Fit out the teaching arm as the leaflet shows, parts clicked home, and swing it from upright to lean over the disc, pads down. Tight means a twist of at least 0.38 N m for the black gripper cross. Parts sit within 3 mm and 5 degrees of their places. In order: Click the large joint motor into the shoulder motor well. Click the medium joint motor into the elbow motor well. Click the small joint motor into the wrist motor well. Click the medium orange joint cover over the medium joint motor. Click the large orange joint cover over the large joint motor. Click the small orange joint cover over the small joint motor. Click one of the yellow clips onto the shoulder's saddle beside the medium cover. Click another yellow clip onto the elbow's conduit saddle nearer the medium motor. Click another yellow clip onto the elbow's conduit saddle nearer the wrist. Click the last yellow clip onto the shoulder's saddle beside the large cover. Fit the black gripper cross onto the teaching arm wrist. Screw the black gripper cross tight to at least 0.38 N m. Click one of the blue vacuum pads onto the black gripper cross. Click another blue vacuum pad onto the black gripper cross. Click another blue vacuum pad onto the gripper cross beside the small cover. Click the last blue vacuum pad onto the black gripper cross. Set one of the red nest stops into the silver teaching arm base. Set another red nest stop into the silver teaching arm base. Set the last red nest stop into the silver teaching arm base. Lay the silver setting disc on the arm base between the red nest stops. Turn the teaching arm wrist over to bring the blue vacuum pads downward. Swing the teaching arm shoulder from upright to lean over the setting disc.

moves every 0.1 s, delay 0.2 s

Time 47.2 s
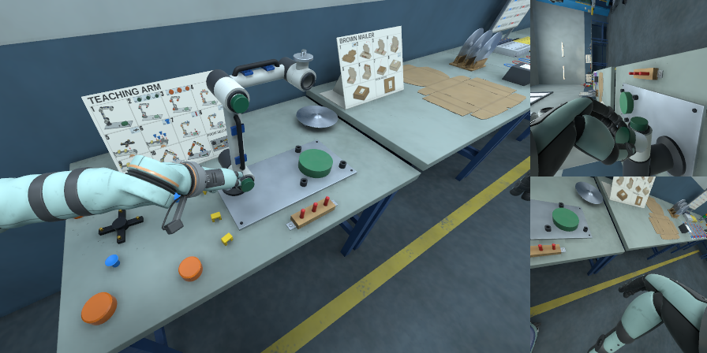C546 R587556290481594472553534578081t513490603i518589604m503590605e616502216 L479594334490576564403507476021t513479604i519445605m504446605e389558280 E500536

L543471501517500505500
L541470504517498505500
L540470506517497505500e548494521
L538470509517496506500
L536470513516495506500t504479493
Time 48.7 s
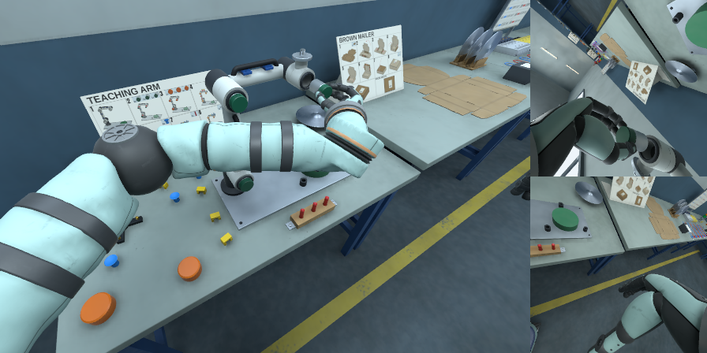C546 R586556290481594472553534578081t513490603i518589604m503590605e616502216 L532551360457498590410497457021t515478604i519444605m504446605e457547300 E500536

Lt501480494i498515495
hold
hold
L497499499
L496499499
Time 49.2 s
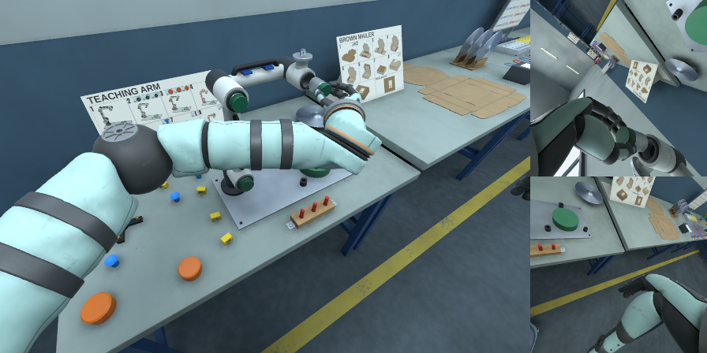C546 R587556290481594472553534578081t513490603i518589604m503590605e616502216 L532551361457498590410497457021t514478604i518444605m504446605e457546300 E500536

hold
hold
hold
L498498502502494500500
L496498506503489500500
L494498509502493500500
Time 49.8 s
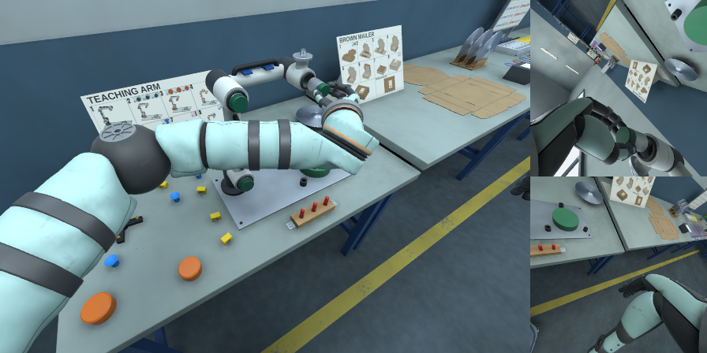C546 R587556290481594472553534578081t513490603i518589604m503590605e616502216 L531552361457498590410497457021t514479604i518444605m504446605e456547300 E500536

L493498510501498500500
L491498511
L491498511t500479493e497494501
L494498507
hold
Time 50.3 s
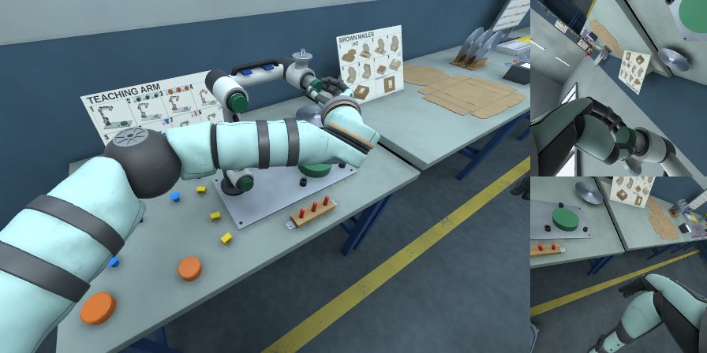C546 R586556290481594472553534578081t513490603i518589604m503590605e616502216 L528551366448495585414498448021t514479604i517444605m504446605e459548300 E500536

hold
hold
hold
hold
hold
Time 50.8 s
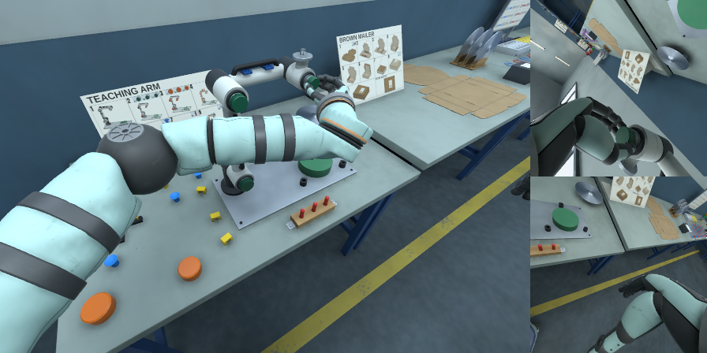C546 R587556289481594472553534578081t513490603i518589604m503590605e616502216 L527551368448495586414498448021t513478604i517444605m504446605e459546300 E500536

L499498498
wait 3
Lt500489497i500507498m500503499
L498498499t501500500i500501500m500501500
Lt500501500i500499500m500499500
Lt500501500i500498500m500498500
Lt500501500i500498500m500497500
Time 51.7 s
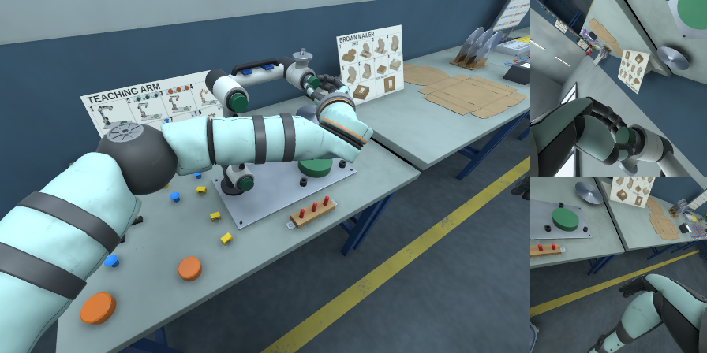C546 R587556289481594472553534578081t513490603i518589604m503590605e616502216 L527551368448495586414498448022t513479604i518444605m504446605e459546300 E500536

L499498498t500502500i500497500m500497500
L504499490499501499500t499505500i500495500m500494500
L508499483497501498500t499496500i500504500m500503500
L505499488498501498500t499492500i500506500m500505500
Lt500488500i500507500
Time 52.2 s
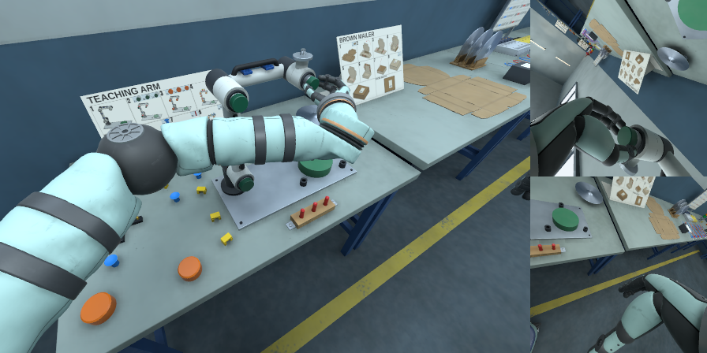C546 R587556289481594472553534578081t513490603i518589604m503590605e616502216 L528551366449496586414498449030t513483605i518440606m503441605e459547300 E500536

Lt500494500i500507500m500506500
Lt500495500m500505500
L498498499t500496498i500505498m500503499
Lt500498500i500502500m500502500
hold
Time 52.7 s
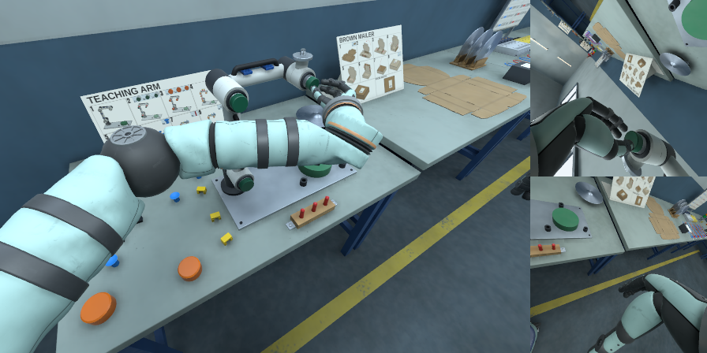C546 R587556290481594472553534578081t513490603i518589604m503590605e616502216 L529552364450499586414499450012t513473605i518449606m503449606e459547299 E500536

L498498499
L496498503
L494498507
L494498508
L494499507
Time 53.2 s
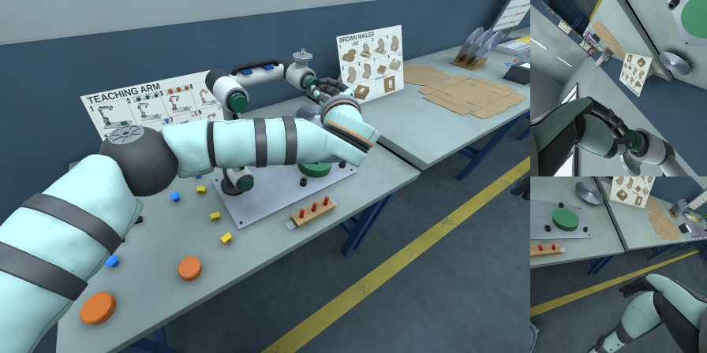C546 R587556289481594472553534578081t513490603i518589604m503590605e616502216 L528552365450499586414499450008t513471605i518451606m504451606e459547300 E500536

L493499507
L491499511i500499500
L491499511
Li500498500
hold
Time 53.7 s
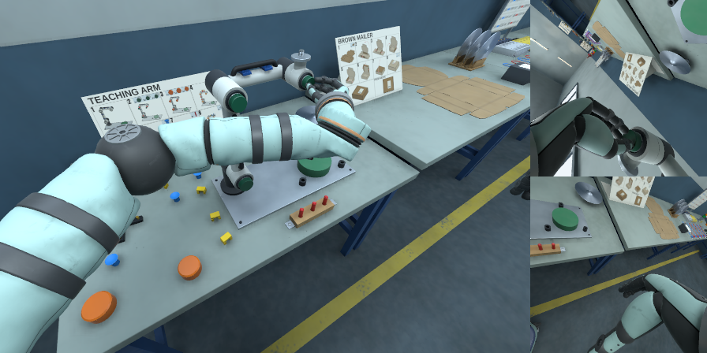C546 R586556290481594472553534578081t513490603i518589604m503590605e615502218 L527552369450498587413499450008t513472605i518451605m504451606e457547302 E500536

hold
L498499500t500499500
L502500490
L502503481498501499500e500502500
L498505475495501499500t500502500i500498500m500497500
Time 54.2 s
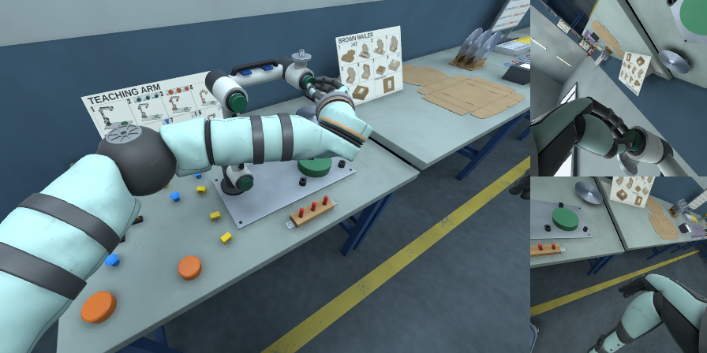C546 R586556290481594472553534578081t513490603i518589604m503590605e616502217 L527552367449499586414499449008t513471605i518450605m504451606e458547300 E500536

L487512470492502498500t500508500i500493500m500492500
L475520469488503496500t500513500i500487500m500487500
L468525472485504495500t500517500i500484500m500484500
L465527474483504495500t500518500i500482500m500482500e461518500
L466526474482503496500t500517500i500484500m500484500e463515498
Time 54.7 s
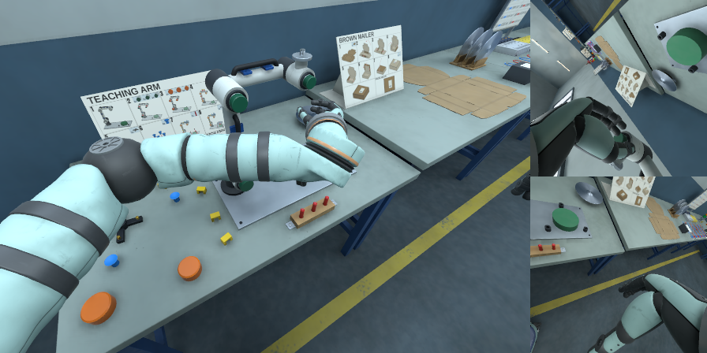C546 R586556290481594472553534578081t513490603i518589604m503590605e616502216 L521560353454515588411495454027t513480605i518440605m503441606e449553301 E500536

L469524474482503496500e464514496
L470523475483504495500e464514493
L470523477483504495500e463511491
L470523478482504496500
L470522479482503496500
